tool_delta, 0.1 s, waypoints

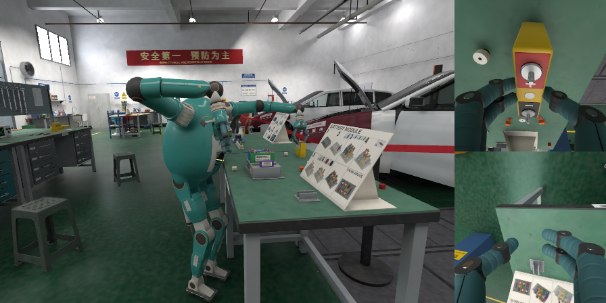R -5 173 942, 19 94 -27, -5 28 96, 31, tips 0 -25 146, 12 24 147, -12 24 147. L 500 275 1687, -2 93 -37, 100 2 -2, 30, tips 0 23 145, 12 -24 146, -12 -24 146. Base. Camera 378, 0 19 98, 100 3 0

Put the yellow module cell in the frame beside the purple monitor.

R501499499500500500499t500500500i500500500m500501500 L479499448499498500485t500479491i500517494m500517494 B500500500
